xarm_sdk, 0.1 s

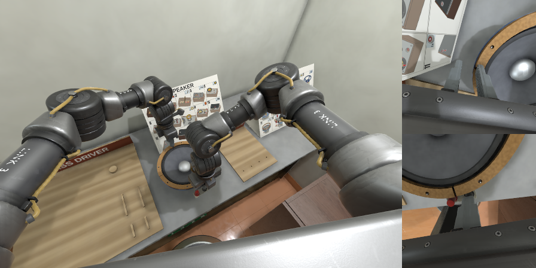R 362 -61 119, 0 0 -100, 42 -91 0, 0. L 589 63 128, 0 0 -100, -91 -42 0, 26. Base. Camera 123 -11 762, 61 -9 -79, -15 -99 0
right.set_servo_cartesian([362.3, -61.4, 118.8, 179.9, -0.2, 24.9])
right.set_gripper_position(0)
left.set_servo_cartesian([589.0, 63.3, 127.7, 180.0, 0.0, -65.0])
left.set_gripper_position(202)
base.move(0.0, 0.0, 0.0)

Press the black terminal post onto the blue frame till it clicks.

right.set_servo_cartesian([362.5, -61.4, 111.7, 179.9, 0.0, 24.9])
right.set_gripper_position(4)
left.set_servo_cartesian([589.7, 63.5, 124.8, 180.2, 0.0, -65.1])
left.set_gripper_position(201)
